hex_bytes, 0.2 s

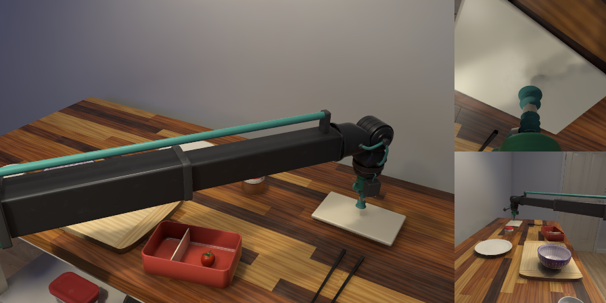R 316 637 869, 0 100 0, 97 0 24, 40. Camera 676, 0 49 87, 100 1 0

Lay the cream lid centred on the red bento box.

7EA7EE8BE800800800FFF
